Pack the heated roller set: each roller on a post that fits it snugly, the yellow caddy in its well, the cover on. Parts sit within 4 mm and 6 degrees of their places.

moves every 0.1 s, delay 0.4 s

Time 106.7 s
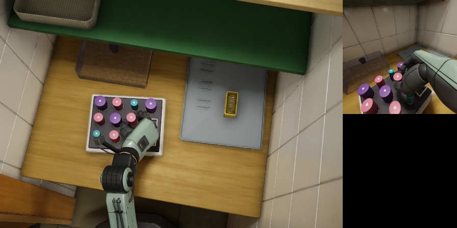C575 R473829329467576555586500551011t521536648i523577650m508554577r486551568e475819199

R500503501t499499500i500499500m500500501r500500501
R499501501i501500500m500500501r500500501
R499500501t499499500i500501500
R500499500
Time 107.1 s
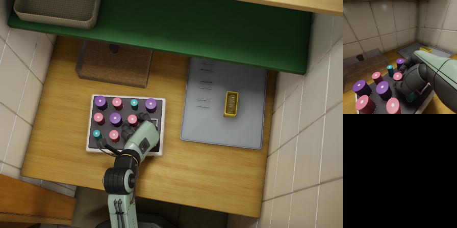C575 R473833329467576556586499551011t522536648i523578650m508554576r486551567e476818197

R500498500t499497500i500502500
R500498501t499493500i499506500m500499503r500499503
R500496500i498506499m500498508r500499506
R504487496t499497500i497503500m500498509r500499506
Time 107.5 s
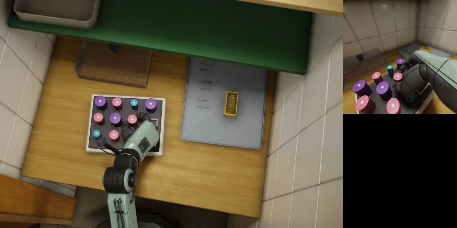C575 R473832329467577555586500551014t521534649i523580650m508554577r486551568e475819198

R510479493499501500500i498500500m500500507r501499506
R524476494498504501500m500500505r501498505
R538476497496508502500r500499504
R547483502495511502500
